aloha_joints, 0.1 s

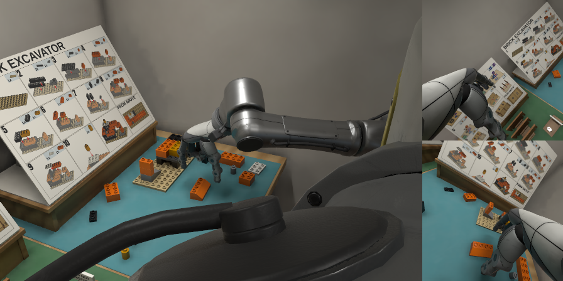R joints 17 45 -33 118 20 -76 49, 589 -283 64, 0 0 -100, 100 0 0, 56, tips 11 2 134, 17 101 135, 7 47 80, -11 44 71. L joints 58 49 -33 128 53 -110 67, 607 185 370, 0 0 -100, -100 0 0, 104, tips 9 10 133, 25 -112 135, 6 -113 135, -11 -113 131. Torso joints 732. Base. Camera 87 282 581, 55 -67 -50, -77 -63 0
[1.020, 0.850, -0.568, 2.241, 0.926, -1.919, 1.176, 1.00, 0.009, 0.010, 0.133, 0.025, -0.112, 0.135, 0.006, -0.113, 0.135, -0.011, -0.113, 0.131, 0.301, 0.781, -0.582, 2.063, 0.351, -1.330, 0.860, 0.54, 0.011, 0.002, 0.134, 0.017, 0.101, 0.135, 0.007, 0.047, 0.080, -0.011, 0.044, 0.071, 0.732, 0.000, 0.000, 0.000]

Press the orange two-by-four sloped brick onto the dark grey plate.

[1.020, 0.850, -0.568, 2.241, 0.926, -1.919, 1.176, 1.00, 0.009, 0.010, 0.133, 0.025, -0.112, 0.135, 0.006, -0.113, 0.135, -0.011, -0.113, 0.131, 0.310, 0.717, -0.585, 2.052, 0.249, -1.451, 0.981, 0.55, 0.010, 0.002, 0.134, 0.017, 0.101, 0.135, 0.007, 0.047, 0.080, -0.011, 0.044, 0.071, 0.732, 0.000, 0.000, 0.000]
